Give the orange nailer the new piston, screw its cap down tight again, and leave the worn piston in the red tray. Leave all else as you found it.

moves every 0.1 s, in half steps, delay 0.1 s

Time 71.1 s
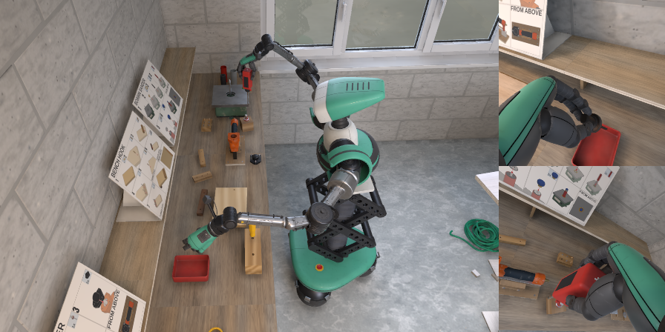C543 R491758696499600500404499528035t518521624i521572626m504571625r487567621l472568609e571765720 L436805472460583540571500570007t515466624i524444625m506444625r490457556l478458551e556782479

L498596504500500500500e500524500
L499570502
L500544500
L500518500
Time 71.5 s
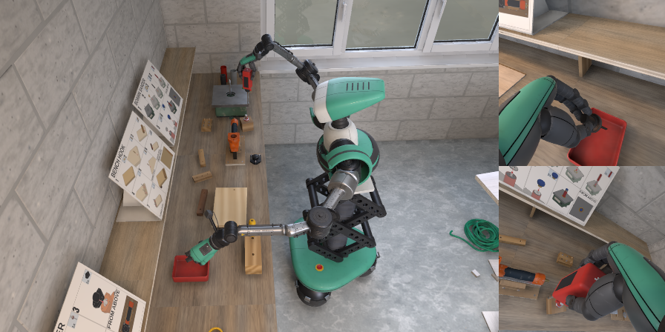C543 R491758696499600500404499528035t518521624i521572626m504571625r487567621l472568609e571765720 L435825472461583540571500570007t515466624i524444625m506444625r490457556l478458551e557787478

hold
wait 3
L501498498
hold
hold
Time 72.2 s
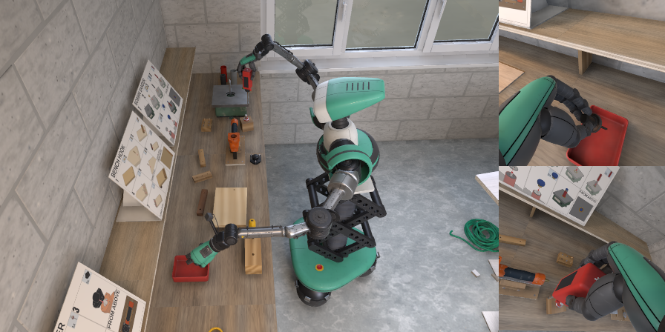C543 R491758696499600500404499528035t518521624i521572626m504571625r487567621l472568609e571765720 L435827472460583540571500570007t515466624i524444625m506444625r490457556l478458551e557787479

L501498498
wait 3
L494508506
Rt499541484 L489520512
L480540523499498497500
